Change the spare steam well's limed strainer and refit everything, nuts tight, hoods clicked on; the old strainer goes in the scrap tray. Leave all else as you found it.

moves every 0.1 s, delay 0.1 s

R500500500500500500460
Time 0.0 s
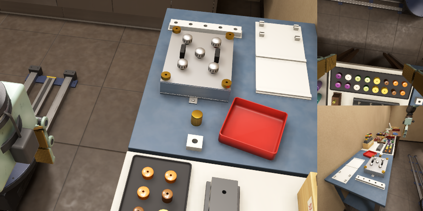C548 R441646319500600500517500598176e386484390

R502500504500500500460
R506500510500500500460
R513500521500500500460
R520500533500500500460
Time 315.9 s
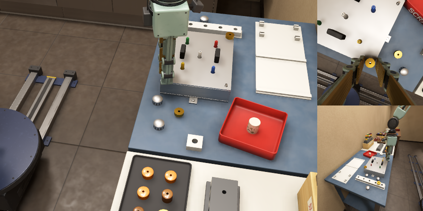C548 R502680440500600500518500402035e440497455

R500500500500459500500
R500500500500458500500
R500500500500458500500
R500500500500459500500
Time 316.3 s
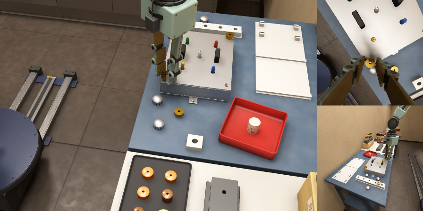C548 R502680440500600500571500429035e440497455

R500500500500459500500
R500500500500459500500
R500500500500459500500
R500500500500459500500
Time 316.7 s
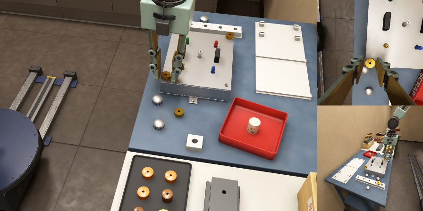C548 R503680440500600500599500490035e440497455

R500500500500459500500
R500500500500459500500
R500500500500458500500
R500499500500459500500
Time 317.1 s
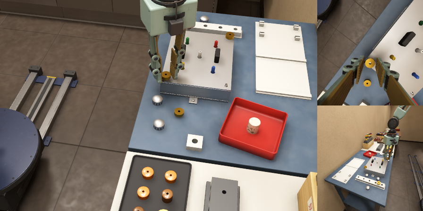C548 R503680440500600500591500541035e440497455

R500500500500459500500
R500500500500459500500
R500500500500459500500
R500500500500459500500
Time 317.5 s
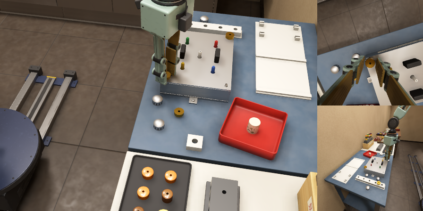C548 R503680440500600500552500586035e440497455

R500500500500459500500
R500500500500459500500
R500500500499459500500
R500500500499459500500
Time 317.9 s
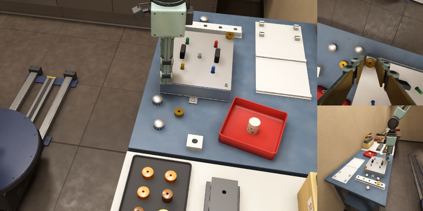C548 R502680440500600500487500599035e440497455

R500500500500458500500
R500500500500459500500
R500500500500459500500
R500500500500459500500
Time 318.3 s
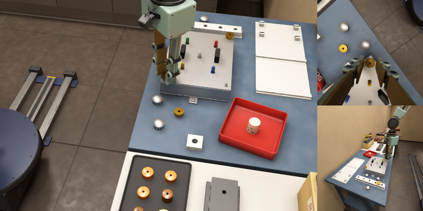C548 R502680440500600500438500578035e440497455

R500500500500459500500
R500500500500459500500
R500500500500459500500
R500500500500459500500
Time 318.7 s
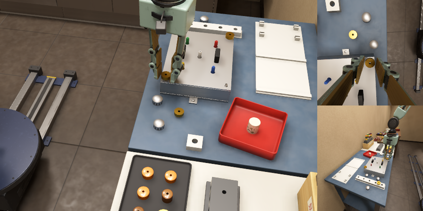C548 R503680440500600500404500529035e440497455

R500500500500459500500
R500500500500459500500
R500500500500459500500
R500500500500459500500
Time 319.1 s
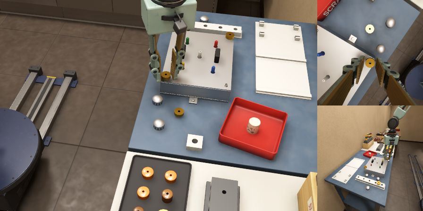C548 R502680440500600500405500470035e440497455

R500500500500464500479
R500500500500479500500
hold
hold
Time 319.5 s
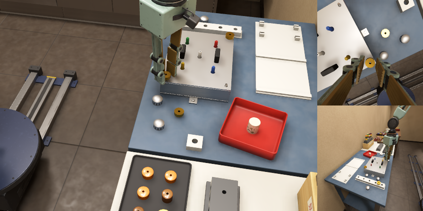C548 R502680440500600500430500429027e440497455

R500500500500500500500
hold
hold
hold
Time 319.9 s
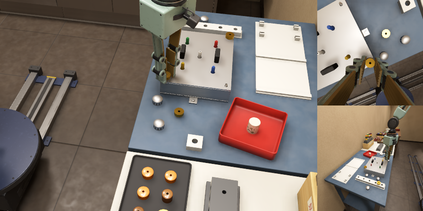C548 R502680440500600500430500428025e440497455

R500500500500517500500
R500500500500534500500
R500500500500542500500
R500500500500542500500
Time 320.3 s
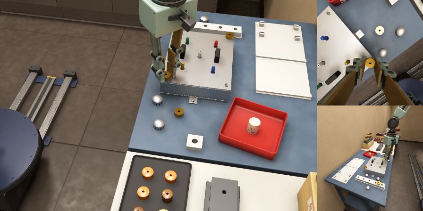C548 R502680440500600500408500460025e440497455

R500500500500542500500
R500500500500542500500
R500500500500542500500
R500500500500542500500
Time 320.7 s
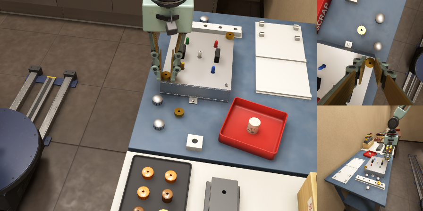C548 R503680440500600500402500521025e440497455

R500500500500542500500
R500500500500542500500
R500500500500542500500
R500500500500542500500
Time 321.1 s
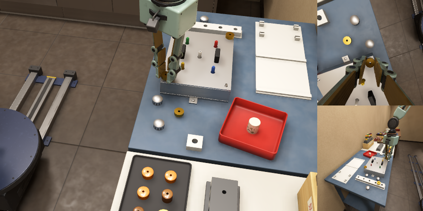C548 R503680440500600500426500568025e440497455

R500500500500542500500
R499500500500542500500
R499500500500542500500
R499500500500542500500
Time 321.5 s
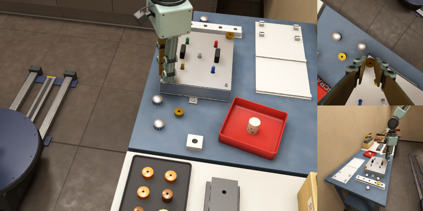C548 R503680440500600500479500598025e440497455

R499500500500542500500
R499500500500541500500
R499500500500541500500
R499500500500542500500
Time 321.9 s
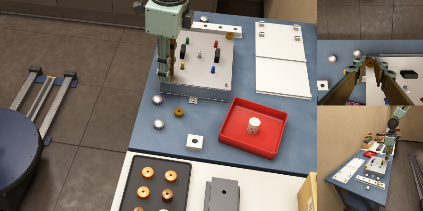C548 R503680440500600500539500592025e440497455

R499500500500542500500
R499500500500542500500
R499500500500542500500
R500500500500541500500
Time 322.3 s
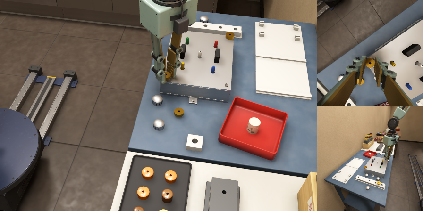C548 R503680440500600500585500553025e440497455

R500500500500542500500
R500500501500541500500
R500500501500533500500
R500500500500523500500
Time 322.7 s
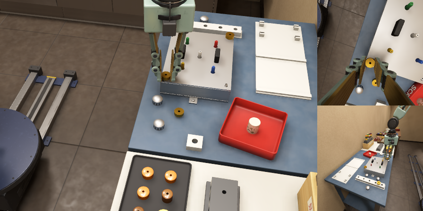C548 R503680440500600500600500496025e440497455

R500500500500517500500
R500500500500516500500
R500500501500516500500
R500500501500516500500
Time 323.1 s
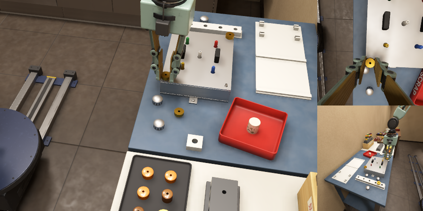C548 R503680440500600500596500470025e440497455

R500500501500516500500
R500500500500517500500
R500500500500517500500
R500500500500517500500
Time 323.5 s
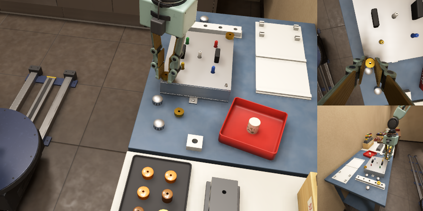C548 R502680440500600500586500449025e440497455

R500500501500517500500
R500500501500517500500
R500500500500513500500
R500500500500509500500
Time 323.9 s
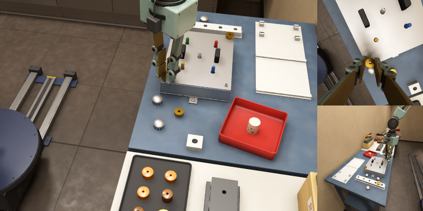C548 R502680440500600499571500430025e440497455

R500500500500499500500
hold
hold
hold
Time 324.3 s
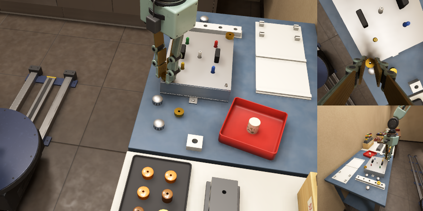C548 R502680440500600499571500430025e440497455

hold
R500500500500499500513
hold
R500500500501499500500
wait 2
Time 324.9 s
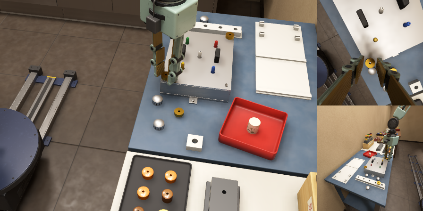C548 R502680440500600500572500430038e440497455

hold
hold
hold
R500495500
R500490500499499500500
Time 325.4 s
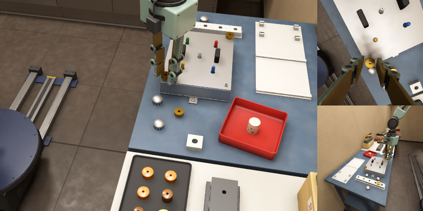C548 R502680440500600500572500430038e440497455

R501485498499489500500
R502484496500477500500
R503488492500468500500
R504492488500462500500
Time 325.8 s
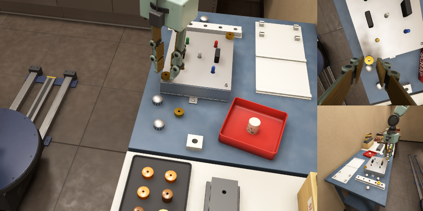C548 R503674439500600500585500448038e437493455

R506496487500460501500
R506497485500460501500
R506498485500461500500
R506499485500460500500
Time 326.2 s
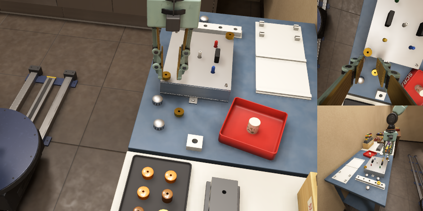C548 R506672432500600500600500510038e437494451

R505501485500460500500
R506501486500460500500
R506501485500460500500
R506503486499460499500
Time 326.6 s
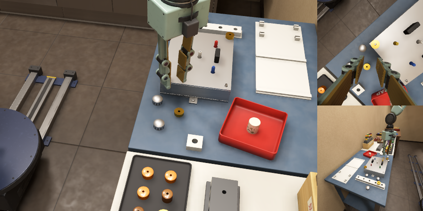C548 R508673426499600501577500564038e437496447

R506505486499460499500
R505507487500460500500
R505509488500460500500
R504512490500460499500
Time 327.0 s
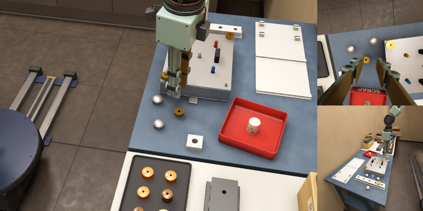C548 R510675421499600501529500596038e439500444

R503513492499459499500
R503514493499458499500
R502516495499458500500
R501516497500463500500
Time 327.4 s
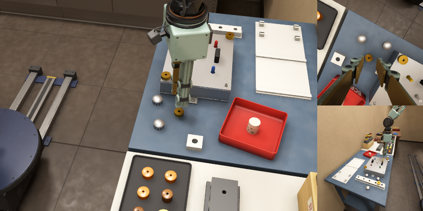C548 R511680418500600500477500597038e441503442

R501515498500471500500
R500510499500482499500
hold
hold
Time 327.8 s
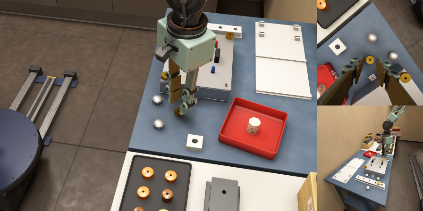C548 R512686417500600500443500582038e443508441

R500499500500500500500
hold
hold
R500504500
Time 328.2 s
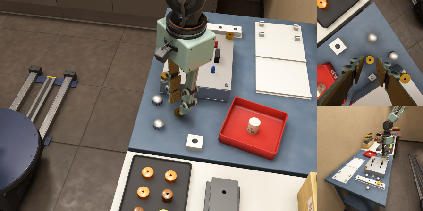C548 R512686417500600500443500582038e443508441

R500510500
R500515500
R500517500
R500514500
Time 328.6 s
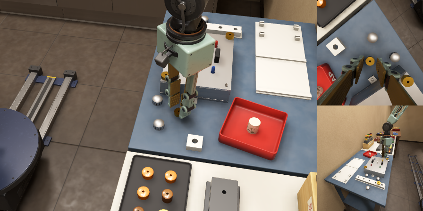C548 R512690417500600500443499582038e445510440

R500510500
R500505500
hold
hold
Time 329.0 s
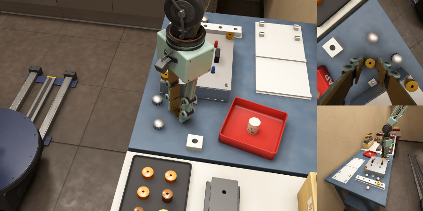C548 R512694417500600500443500582038e446514439

R500500500500500500462
hold
R500500500
hold
hold
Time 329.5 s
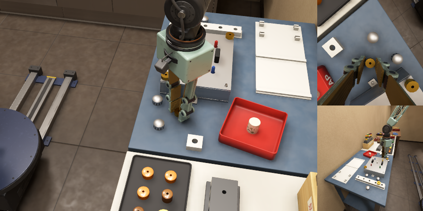C548 R512694417500600500443500582027e446514439

hold
hold
hold
R500496500499498500500
R500492500499495500500
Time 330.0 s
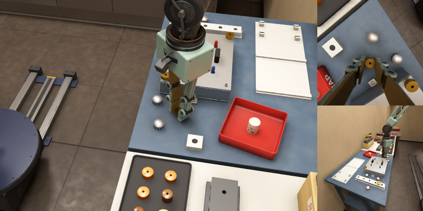C548 R512694417500600500443500582027e446514439

R501485501500487500500
R502480501500478500500
R505474502500469500500
R510470504500463500500
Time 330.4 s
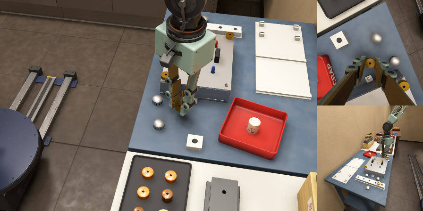C548 R512687418500600499425501566027e444510441

R516472508500460501500
R521477510500460501500
R526482512500460501500
R528486513500460500500
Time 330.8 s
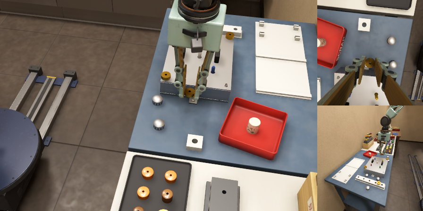C548 R519676421500600500401500514027e442505444

R530491514500460499500
R531494514500460499500
R531497514501460499500
R531501514501460499500
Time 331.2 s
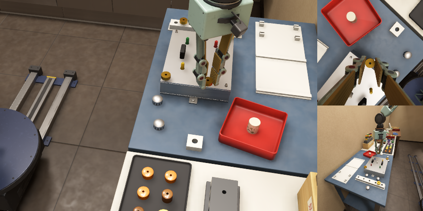C548 R532672427499600499410499457027e446509449

R530503513501461499500
R527507513500464498500
R518510509500473498500
R509511504500484498500
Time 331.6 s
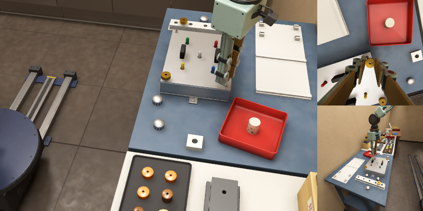C548 R544674432499600500445499416027e452517453

R503507501
R500502500500498499500
hold
hold
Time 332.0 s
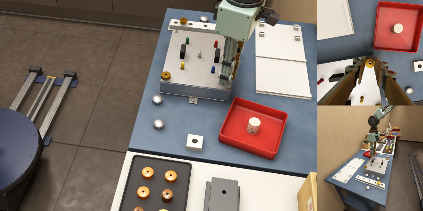C548 R545676432500600500454500411027e454520454

R500502500
R500504500
R501506500
R500506500
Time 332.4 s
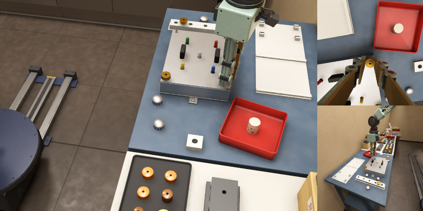C548 R545677432500600499453500412027e454520454

R500505500
R500504500
R500502500
R500501500
